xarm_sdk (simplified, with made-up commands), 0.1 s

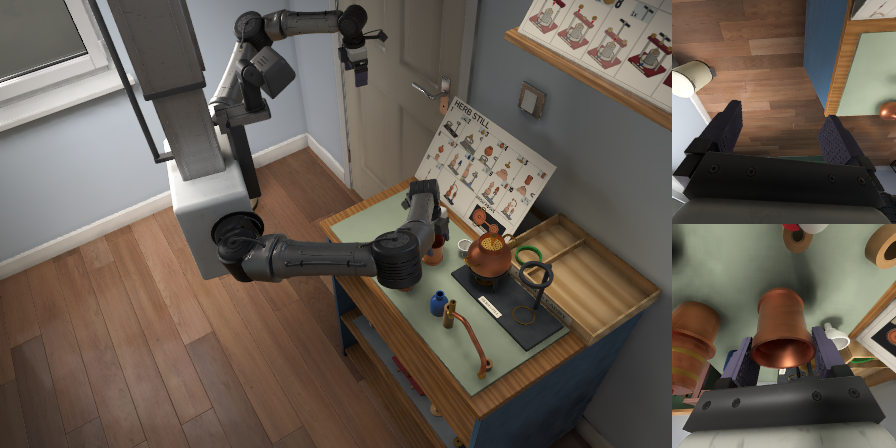R 556 -211 938, 12 -22 -97, 88 48 0, 64. L 516 325 1190, 0 0 -100, 0 -100 0, 94. Base. Camera 78 -1116 2115, 15 67 -73, 95 -30 -8
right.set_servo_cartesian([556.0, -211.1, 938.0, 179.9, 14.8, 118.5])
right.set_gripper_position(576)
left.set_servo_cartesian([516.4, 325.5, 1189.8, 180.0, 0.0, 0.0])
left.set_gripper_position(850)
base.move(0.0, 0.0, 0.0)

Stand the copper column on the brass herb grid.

right.set_servo_cartesian([556.6, -211.9, 958.0, 179.9, 14.8, 118.5])
right.set_gripper_position(486)
base.move(0.0, -0.2, 0.0)
